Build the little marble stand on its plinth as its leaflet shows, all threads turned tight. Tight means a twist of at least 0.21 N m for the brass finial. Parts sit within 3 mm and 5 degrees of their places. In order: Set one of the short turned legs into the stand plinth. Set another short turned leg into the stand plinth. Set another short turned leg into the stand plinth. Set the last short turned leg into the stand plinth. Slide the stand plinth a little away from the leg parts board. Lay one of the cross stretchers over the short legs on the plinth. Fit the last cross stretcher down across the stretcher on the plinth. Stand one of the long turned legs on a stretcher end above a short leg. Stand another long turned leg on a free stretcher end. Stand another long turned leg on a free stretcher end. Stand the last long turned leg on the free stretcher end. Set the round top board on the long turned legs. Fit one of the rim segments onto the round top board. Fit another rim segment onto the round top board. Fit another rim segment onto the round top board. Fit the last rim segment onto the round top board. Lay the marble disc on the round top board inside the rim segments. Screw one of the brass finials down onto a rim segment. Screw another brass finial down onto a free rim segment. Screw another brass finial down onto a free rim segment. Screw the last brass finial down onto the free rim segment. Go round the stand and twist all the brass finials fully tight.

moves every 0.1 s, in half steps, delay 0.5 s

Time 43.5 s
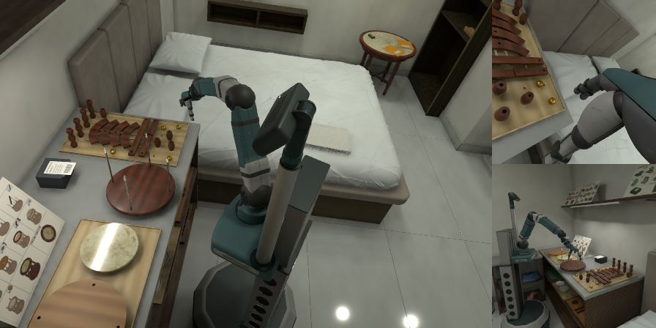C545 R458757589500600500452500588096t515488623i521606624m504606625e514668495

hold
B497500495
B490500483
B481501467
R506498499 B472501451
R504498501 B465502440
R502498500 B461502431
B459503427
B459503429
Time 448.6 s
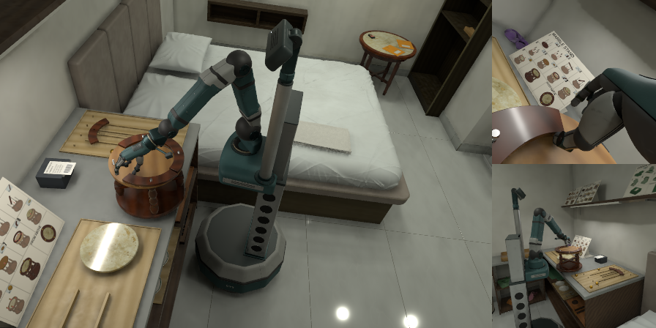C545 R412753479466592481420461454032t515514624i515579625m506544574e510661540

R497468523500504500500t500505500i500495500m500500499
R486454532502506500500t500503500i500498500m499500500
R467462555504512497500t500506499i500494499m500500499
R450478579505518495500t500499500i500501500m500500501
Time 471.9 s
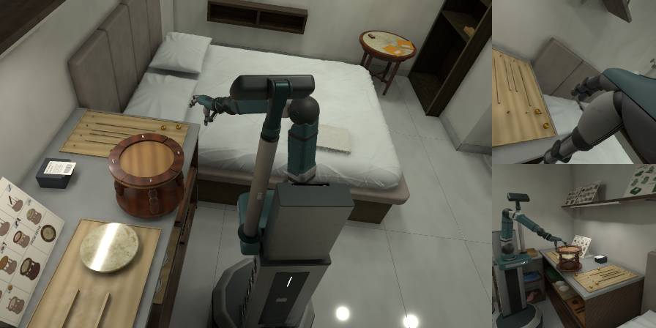C545 R474738560470592524439462570084t515496625i524594626m506596625e565659473

R485502387444522520500t500502500i499500500m500499500
R484502385446522517500t500505500i500499500m500498500
R484502383446522515500t500509500i500496500m500495500
R484504383447522511500t500499500i500499500m501500500
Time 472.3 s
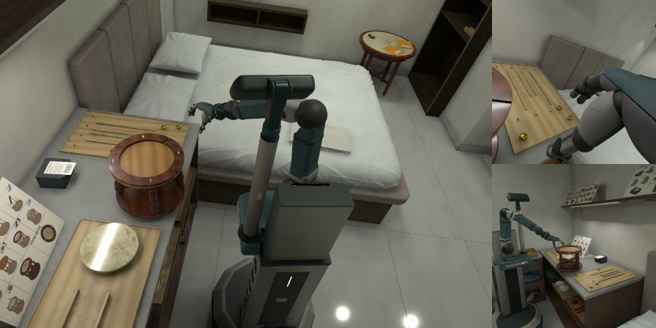C545 R471738538454589497457481588077t515500625i524592626m506592625e572659466

R484504381446520507500t500497499i500502500m500502500
R482504381448520505500
R482504379450522503500
R482504379449522499500
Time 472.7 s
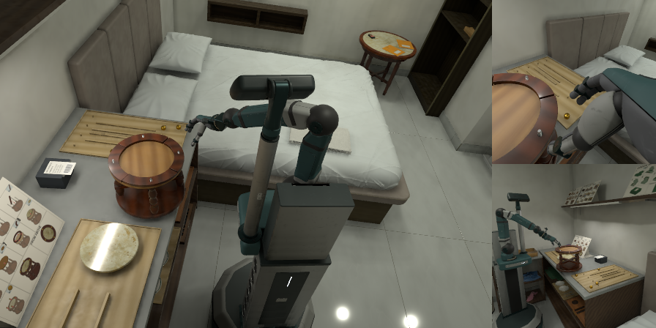C545 R469738517442578476471508595072t515503625i524591626m506591625e579659461

R479508378451522497500
R475514378455520494500
R468528383458520490500
R461542390462522489500
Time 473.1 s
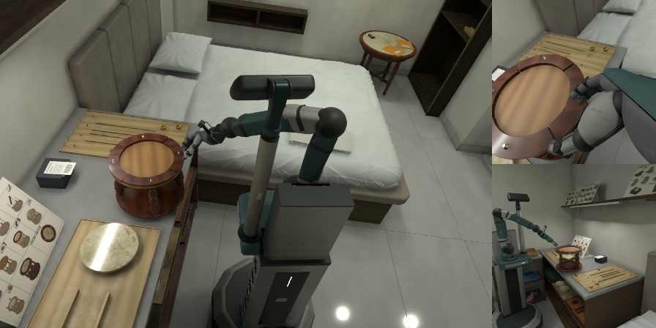C545 R466738493433562460485542590074t515502624i524591626m506591625e584659461

R454558401466522488500
R450570412470522488500
R445578425476522489500
R443584435478520489500
